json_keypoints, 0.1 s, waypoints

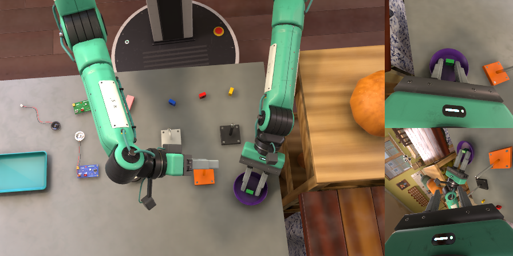R 677 37 1047, 1 87 -48, -29 -46 -84, 44. L 723 156 869, 70 -35 -62, -45 -89 0, 29. Camera 894 -16 2095, -28 3 -96, 12 99 -1
{"right": {"points": [676.1, -67.9, 1105.4, 686.6, 52.0, 1074.3, 667.6, 22.3, 1020.3]}, "left": {"points": [639.5, 198.3, 944.1, 712.1, 134.1, 869.2, 734.3, 178.3, 869.2]}}

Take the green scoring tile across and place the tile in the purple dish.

{"right": {"points": [676.2, -67.2, 1105.1, 687.1, 52.6, 1074.0, 668.6, 22.9, 1019.9]}, "left": {"points": [614.3, 210.5, 1012.2, 686.7, 146.5, 936.9, 708.9, 190.7, 936.9]}}
